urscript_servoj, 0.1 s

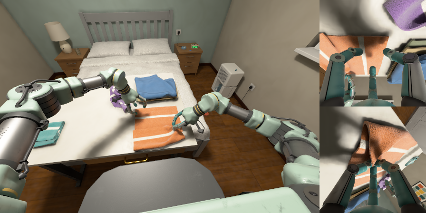R joints 45 51 -59 107 -113 72 117, 455 -152 865, 6 61 -79, 7 78 62, 1, tips 0 -6 148, 8 6 148, -7 6 147. L joints 84 20 -101 70 -99 74 55, 592 50 891, 0 -31 -95, 87 47 -15, 56, tips 0 36 146, 31 -18 147, -31 -18 146. Torso joints 401. Base. Head -8 48. Camera 105 -12 1434, 66 -9 -75, -14 -99 0
servoj([0.7913, 0.8898, -1.0338, 1.8612, -1.9658, 1.2617, 2.0387]) # right
rq_move(252) # right
set_thumb([0.000, -0.006, 0.148]) # right
set_index([0.008, 0.006, 0.148]) # right
set_middle([-0.007, 0.006, 0.147]) # right
servoj([1.4740, 0.3461, -1.7608, 1.2176, -1.7213, 1.2851, 0.9628]) # left
rq_move(155) # left
set_thumb([0.000, 0.036, 0.146]) # left
set_index([0.031, -0.018, 0.147]) # left
set_middle([-0.031, -0.018, 0.146]) # left
set_torso([0.401])
set_base([0.000, 0.000, 0.0000])
set_head([-0.1406, 0.8363])

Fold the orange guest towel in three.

servoj([0.8011, 0.8939, -1.0310, 1.8705, -1.9637, 1.2718, 2.0448]) # right
rq_move(181) # right
set_thumb([0.000, 0.025, 0.125]) # right
set_index([-0.027, -0.016, 0.114]) # right
set_middle([0.026, -0.015, 0.115]) # right
set_index([0.030, -0.018, 0.146]) # left
set_base([0.000, 0.000, -0.0004])
set_head([-0.1419, 0.8360])
